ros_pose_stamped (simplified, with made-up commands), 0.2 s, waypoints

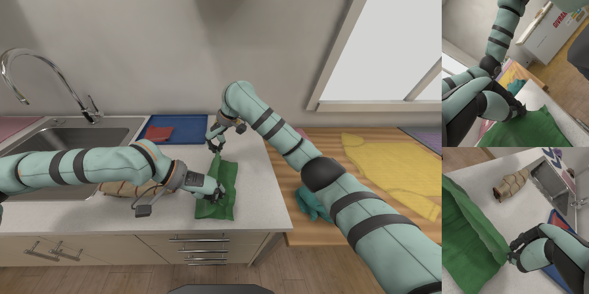R 530 7 1000, 0 -24 -97, 8 97 -24, 0, tips 15 41 101, 20 49 105, 4 40 102. L 338 17 1005, 6 -28 -96, 4 96 -28, 0, tips 10 -42 102, 17 -33 102, 4 -45 106. Base. Head 0 35. Camera 153 1 1365, 73 0 -68, 0 -100 0
right_pose: {position: {x: 0.5304, y: 0.0069, z: 1.0005}, orientation: {x: 0.038, y: 0.992, z: -0.122, w: 0.005}}
right_gripper: {position: 0.0000}
right_thumb: {thumb_x: 0.0147, thumb_y: 0.0407, thumb_z: 0.1009}
right_index: {index_x: 0.0198, index_y: 0.0490, index_z: 0.1053}
right_middle: {middle_x: 0.0038, middle_y: 0.0395, middle_z: 0.1018}
left_pose: {position: {x: 0.3382, y: 0.0169, z: 1.0047}, orientation: {x: 0.015, y: 0.990, z: -0.140, w: 0.033}}
left_gripper: {position: 0.0000}
left_thumb: {thumb_x: 0.0099, thumb_y: -0.0422, thumb_z: 0.1022}
left_index: {index_x: 0.0169, index_y: -0.0331, index_z: 0.1018}
left_middle: {middle_x: 0.0039, middle_y: -0.0450, middle_z: 0.1063}
base: {forward: 0.0000, left: 0.0000, turn_left: 0.000}
head: {pan: 0.000, tilt: 0.611}

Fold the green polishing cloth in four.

right_pose: {position: {x: 0.5296, y: 0.0081, z: 1.0019}, orientation: {x: 0.038, y: 0.992, z: -0.123, w: 0.006}}
right_thumb: {thumb_x: 0.0161, thumb_y: 0.0596, thumb_z: 0.0896}
right_index: {index_x: 0.0159, index_y: 0.0278, index_z: 0.0950}
right_middle: {middle_x: 0.0040, middle_y: 0.0361, middle_z: 0.0999}
left_pose: {position: {x: 0.3381, y: 0.0178, z: 1.0049}, orientation: {x: 0.015, y: 0.989, z: -0.141, w: 0.032}}
left_thumb: {thumb_x: 0.0168, thumb_y: -0.0668, thumb_z: 0.0875}
left_index: {index_x: 0.0150, index_y: -0.0208, index_z: 0.0941}
left_middle: {middle_x: 0.0039, middle_y: -0.0313, middle_z: 0.0991}
base: {forward: 0.0000, left: 0.0001, turn_left: 0.000}
